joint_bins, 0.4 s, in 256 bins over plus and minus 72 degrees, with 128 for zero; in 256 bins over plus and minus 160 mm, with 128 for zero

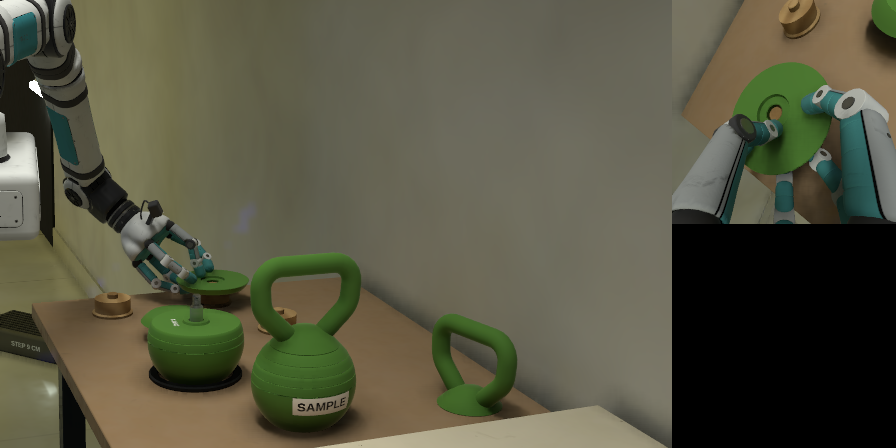R joints -72 77 66 -58 67 -39, 432 496 41, 69 -40 -60, -52 30 -80, 21, tips 0 -16 147, 42 -18 146, 11 16 147, -11 17 147, -34 -19 148. Torso joints 788. Base. Camera 148 -1409 605, 27 94 -23, 96 -27 4

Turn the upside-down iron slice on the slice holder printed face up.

128 128 128 128 128 128 0 128 145 116 102 137 117 113 108 109 143 108 110 151 137 113 128 128 128 128
